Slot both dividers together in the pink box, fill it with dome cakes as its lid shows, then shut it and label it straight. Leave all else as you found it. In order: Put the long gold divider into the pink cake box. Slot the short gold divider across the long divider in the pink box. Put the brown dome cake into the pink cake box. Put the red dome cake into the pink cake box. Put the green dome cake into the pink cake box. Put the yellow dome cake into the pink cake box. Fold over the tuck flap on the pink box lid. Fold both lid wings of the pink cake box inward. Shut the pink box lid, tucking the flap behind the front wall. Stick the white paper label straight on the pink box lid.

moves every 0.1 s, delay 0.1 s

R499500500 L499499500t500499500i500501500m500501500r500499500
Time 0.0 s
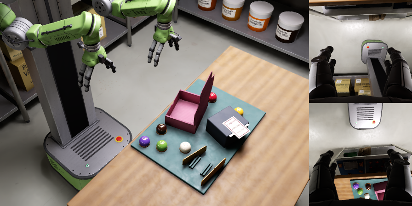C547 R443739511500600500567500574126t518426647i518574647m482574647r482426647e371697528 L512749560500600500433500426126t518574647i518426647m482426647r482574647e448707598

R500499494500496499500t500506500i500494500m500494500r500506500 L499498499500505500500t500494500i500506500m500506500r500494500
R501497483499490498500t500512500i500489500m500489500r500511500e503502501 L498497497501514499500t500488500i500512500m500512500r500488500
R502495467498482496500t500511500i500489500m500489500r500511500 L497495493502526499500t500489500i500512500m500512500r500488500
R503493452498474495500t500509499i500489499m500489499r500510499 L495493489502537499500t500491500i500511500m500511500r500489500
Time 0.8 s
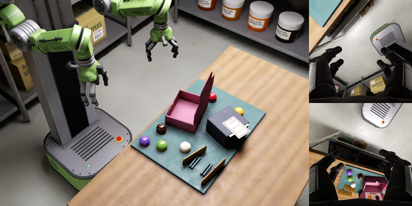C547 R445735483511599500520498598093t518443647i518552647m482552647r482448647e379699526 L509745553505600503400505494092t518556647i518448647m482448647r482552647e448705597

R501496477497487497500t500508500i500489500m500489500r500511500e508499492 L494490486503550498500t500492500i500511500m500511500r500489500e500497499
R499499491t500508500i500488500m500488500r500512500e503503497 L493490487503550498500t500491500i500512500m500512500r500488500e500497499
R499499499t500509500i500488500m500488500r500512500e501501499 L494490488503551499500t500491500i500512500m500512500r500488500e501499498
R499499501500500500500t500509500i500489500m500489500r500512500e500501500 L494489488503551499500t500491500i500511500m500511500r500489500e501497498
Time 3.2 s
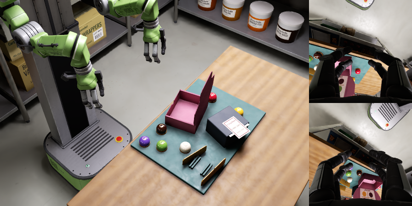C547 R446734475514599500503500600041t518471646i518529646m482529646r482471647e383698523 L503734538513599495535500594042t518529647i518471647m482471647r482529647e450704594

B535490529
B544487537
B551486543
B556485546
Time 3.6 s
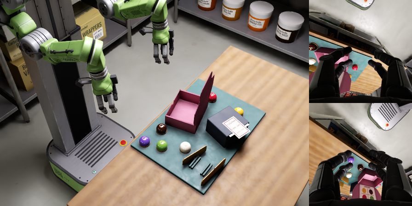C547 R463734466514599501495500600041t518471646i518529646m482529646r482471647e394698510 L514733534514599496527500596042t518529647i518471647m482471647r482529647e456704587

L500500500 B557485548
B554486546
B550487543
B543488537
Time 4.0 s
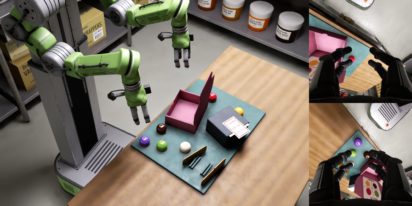C547 R492734455514599503481499598041t518471646i518529646m482529646r482471647e416698491 L533734530514599499514499599042t518529647i518471647m482471647r482529647e467704575

B535490530
B524493520
B512497510
hold
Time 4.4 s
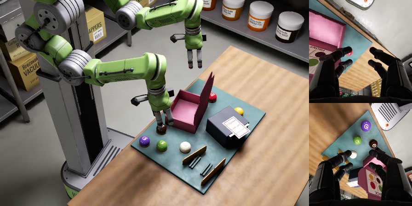C547 R508734451513599504474499596041t518471646i518529646m482529646r482471647e432698480 L544734529514599500506499600042t518529647i518471647m482471647r482529647e475704568

hold
hold
hold
hold
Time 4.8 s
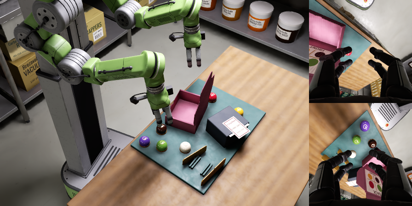C547 R507733453514599504474500596041t518471646i518529646m482529646r482471647e432698480 L542733530514599499506500600042t518529647i518471647m482471647r482529647e475704568

hold
hold
hold
hold
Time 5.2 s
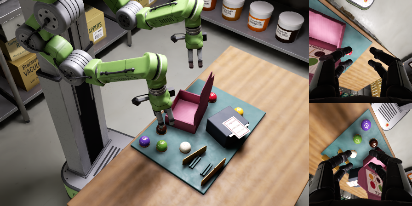C547 R508734452513599504474500596041t518471646i518529646m482529646r482471647e433698479 L544734529514599500506500600042t518529647i518471647m482471647r482529647e476704568

hold
R507503495500497501500t500503500i500497500m500497500r500504500
R518509486499494501500t500509500i500491500m500491500r500510500
R531515477498491502500t500512500i500489500m500489500r500512500
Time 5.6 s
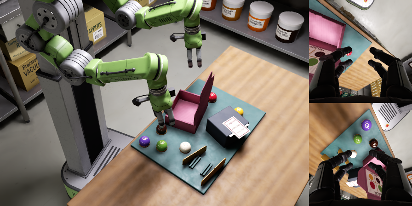C547 R509735451513599504471500596039t518473646i518528646m482528646r482473647e434698479 L543734530514599499506500600042t518529647i518471647m482471647r482529647e475704568

R539519471498488503500t500503499i500496499m500496499r500505498
R544521467498486503500t500514494i500479492m500479492r500522491
R545522466497486502500t500503500i500497500m500497500r500503500
R544522466497486502500t500501502i500499502m500499502
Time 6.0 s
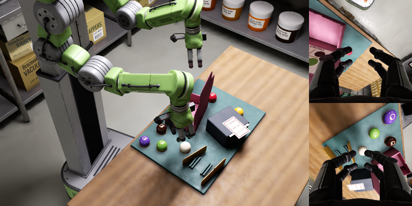C547 R526743439507600504455499589010t518486643i518512643m482512643r482489643e451697470 L544734529514599499506500600042t518529647i518471647m482471647r482529647e475704568

R544521466497485502500t500500501i500498501m500498501r500501501
R544521467497485502500t500516493i500477489m500477489r500523489
R542520469497486502500t500499501i500502501m500502501r500497501
R534516475497489501500
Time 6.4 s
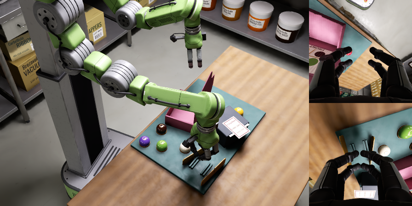C547 R544753425501600502437499578000t518492643i518504642m482506642r482495642e471693460 L543734529514599499506500600042t518529647i518471647m482471647r482529647e475704568

R524511482498493500500
R512506491498496499500t500497501
hold
hold
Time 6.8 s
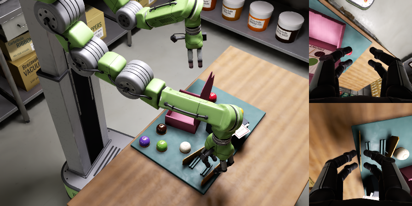C547 R553757418500600500430499572015t518484647i518515647m482516647r482484646e484687453 L544734529514599500506500600042t518529647i518471647m482471647r482529647e475704568

hold
R499506501500500500500
R500512500
R501514500
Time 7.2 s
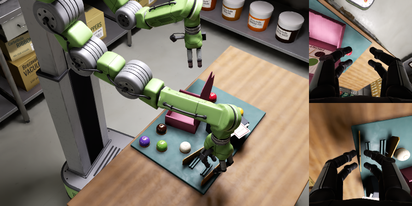C547 R552758418500600500430500572016t518484647i518516647m482516647r482484647e484688453 L543734530514599499506500600042t518529647i518471647m482471647r482529647e475704568

R500511500t500503500i500497500m500497500r500503500
R499511501t500505500i500495500m500495500r500505500
R499510501t500505500i500495500m500495500
R499507501t500505500i500495500m500495500r500505500
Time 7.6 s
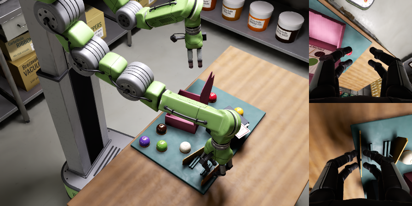C547 R553764418500600500430500572009t518487647i518513647m482513647r482487647e484689453 L543734529514599499506500600042t518529647i518471647m482471647r482529647e475704568

R499504501t500505500i500495500m500495500r500505500
Rt500505500i500495500m500495500r500505500
Rt500505500i500495500m500495500r500505500
R499499500t500503498i500496498m500496498r500504498
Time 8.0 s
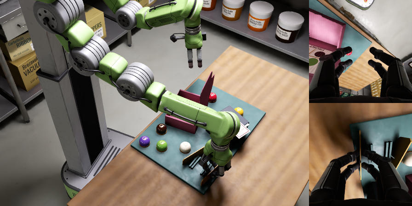C547 R553766418500600500430500572000t518492647i518509647m482508647r482492647e485690453 L543734529514599499506500600042t518529647i518471647m482471647r482529647e475704568

Rt500507496i500489495m500490495r500510495
R499498500t500511494i500484491m500484491r500515492
R499488501i500484492r500515492
R497478502
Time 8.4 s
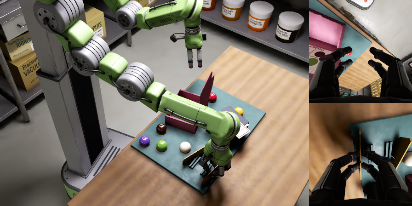C547 R553766418500600500430500572000t518493646i518507646m482507646r482493646e485690453 L543734529514599499506500600042t518529647i518471647m482471647r482529647e475704568

R489473507500498500500
R478473513500496500500
R463477522500494500500
R452483530500493500500
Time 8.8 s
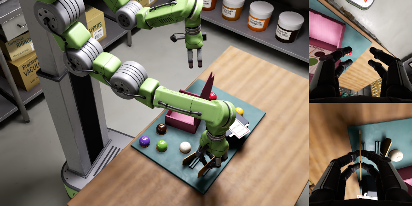C547 R547755421501600500428501569000t518494646i518507646m482507646r482493646e479691456 L544734529514599500506500600042t518529647i518471647m482471647r482529647e475704568

R447489536500492500500
R448492540500491500500
R454494546501491501500
R465494552501491501500
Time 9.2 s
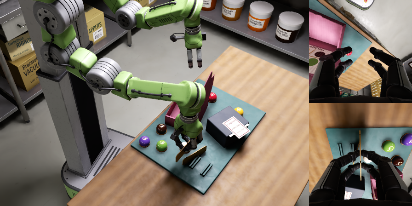C547 R526750436503600499420503561000t518494646i518507646m482507646r482493646e458697467 L543734530514599499506500600042t518529647i518471647m482471647r482529647e475704568

R479493558501492501500e470496522 Le501501500
R491493561500493501500e482494517
R505495562500493502500
R516498562501493502500
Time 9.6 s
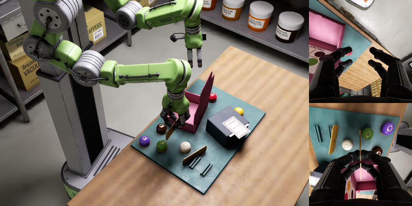C547 R520747460502600499414503552000t518494646i518507646m482507646r482493646e445697477 L543734530514599500506500600042t518529647i518471647m482471647r482529647e476704568

R524500560501494501500
R527503556501494501500
R523506545501495500500
R518507532502497500500
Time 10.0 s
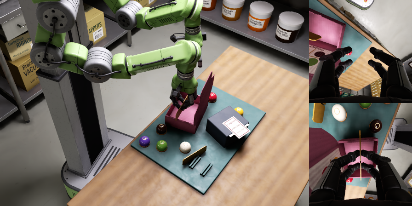C547 R530748483500600499410501544000t518494646i518507646m482507646r482493646e452697481 L544734529514599500506500600042t518529647i518471647m482471647r482529647e476704567

R509506517
R502502506
hold
hold
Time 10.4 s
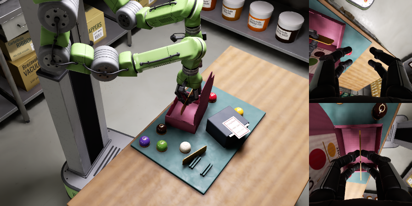C547 R533749489500600500409500542000t518494646i518507646m482507646r482493646e457697483 L544734530514599499506500600042t518529647i518471647m482471647r482529647e475704568

hold
hold
R500500500
hold
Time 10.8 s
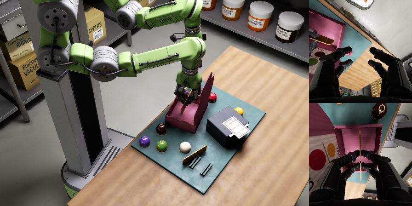C547 R533750489500600500409500542000t518494646i518507646m482507646r482493646e457698483 L543734530514599499506500600042t518529647i518471647m482471647r482529647e475704568

hold
hold
R500504499500499500500e502507500
R502510499e503509500
R502517499500499500500e502508500
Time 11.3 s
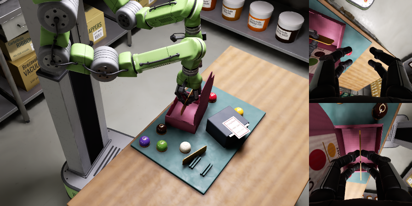C547 R533750489500600501409500542000t518494646i518507646m482507646r482493646e457699483 L543734530514599499506500600042t518529647i518471647m482471647r482529647e476704568

R501520500
R499523500
R498522500
R498517500
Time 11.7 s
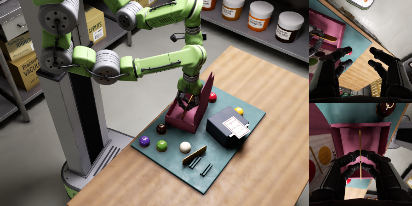C547 R534758489500600500409500541000t518494646i518507646m482507646r482493646e458702483 L544734530514599499506500600042t518529647i518471647m482471647r482529647e476704567

R499512500t500508496i500488494m500489495r500511495
R499508500t500503499i500496499m500496499r500504499
R499506500t500499500i500501500m500501500r500499500
Rt500499500i500501500m500501500r500499500
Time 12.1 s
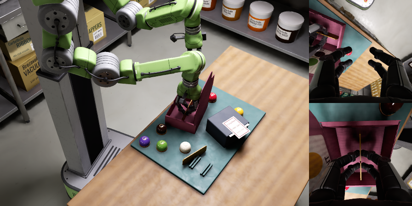C547 R534764489500600500409500541000t518493646i518507646m482507646r482493646e457704483 L543734530514599499506500600042t518529647i518471647m482471647r482529647e476704567

Rt500498499i500502499m500502499r500498499
Rt500498500i500502500r500498500
Rt500495500i500505500m500505500r500495500
Ri500504500
hold
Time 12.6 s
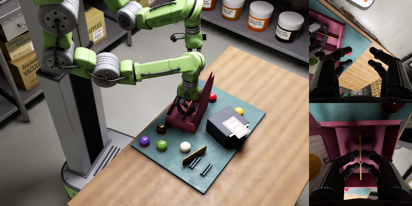C547 R534765489500600500409500541003t518491646i518510646m482509646r482490646e457705483 L543734530514599499506500600042t518529647i518471647m482471647r482529647e476704567

R498494500
R498484500t500499500
R493476495500502500500t500497500i500503500m500502500r500498500
R484473487500505499500
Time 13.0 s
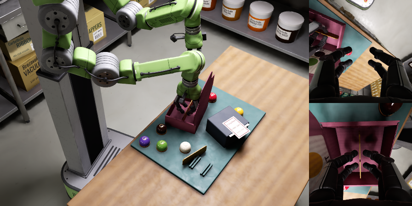C547 R534763489500600500409500541011t518487646i518513646m482514646r482486646e457704483 L544734530514599499506500600042t518529647i518471647m482471647r482529647e476704567

R474477473500509499500m500502500r500498500
R468483457500514499500
R469491447500518500500
R475498442500519500500
